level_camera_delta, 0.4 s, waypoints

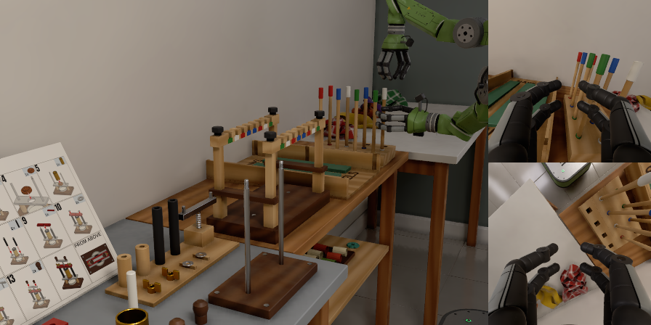R 537 264 2133, -3 100 -2, -90 -4 -44, 33, tips 18 -25 146, 18 25 147, -18 24 146, -18 -25 147. L 439 360 1850, -82 -2 57, 56 -18 81, 25, tips 19 21 147, 18 -20 147, -18 -20 147, -18 21 146. Base. Camera 1301, 0 26 96, 100 2 0

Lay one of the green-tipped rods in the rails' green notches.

R500500500500500500499t500499500i500500500m500499501r500501500 L542527521484517511500i500499500m500500500r500500500 B500500500
